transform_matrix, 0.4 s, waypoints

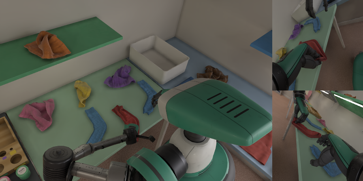R 381 -243 74, 16 27 -95, 50 80 32, 71, tips 15 4 124, 21 89 125, 4 89 125, -13 90 122, -27 91 108. L 334 5 24, 1 -1 -100, -67 75 -1, 0, tips 14 -38 125, 22 -52 126, 3 -51 125, -12 -47 122, -27 -49 109. Base. Camera -58 438 1015, 48 -50 -72, -65 -76 9
right matrix: -0.849 0.505 0.159 0.381 0.529 0.803 0.275 -0.243 0.011 0.317 -0.948 0.074; gripper: 0.071; thumb: 0.015 0.004 0.124; index: 0.021 0.089 0.125; middle: 0.004 0.089 0.125; ring: -0.013 0.090 0.122; little: -0.027 0.091 0.108
left matrix: -0.747 -0.665 0.010 0.334 -0.665 0.747 -0.010 0.005 -0.001 -0.014 -1.000 0.024; gripper: 0.000; thumb: 0.014 -0.038 0.125; index: 0.022 -0.052 0.126; middle: 0.003 -0.051 0.125; ring: -0.012 -0.047 0.122; little: -0.027 -0.049 0.109
base: 0.000 0.000 0.000

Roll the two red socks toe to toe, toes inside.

right matrix: -0.849 0.505 0.159 0.381 0.529 0.803 0.275 -0.243 0.011 0.318 -0.948 0.074; gripper: 0.070; thumb: 0.015 0.003 0.124; middle: 0.004 0.090 0.125; little: -0.027 0.092 0.109
left matrix: -0.742 -0.655 -0.142 0.334 -0.670 0.724 0.163 0.004 -0.004 0.216 -0.976 0.027; thumb: 0.016 -0.057 0.118; index: 0.020 -0.041 0.122; middle: 0.004 -0.046 0.123
